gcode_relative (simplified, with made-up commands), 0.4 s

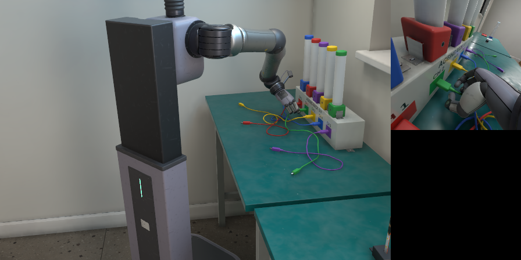R 541 -179 38, 41 -33 -85, -63 -78 1, 7, tips 15 25 91, 15 54 91, 6 37 62, -8 34 56. Base. Camera -897 -1054 653, 64 67 -38, 70 -71 -5

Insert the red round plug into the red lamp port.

G91 G1 X-7.0 Y5.2 Z19.2 A0.0 B0.0 C0.0 S7.9
M100 (base) -0.2 0.2 0.0
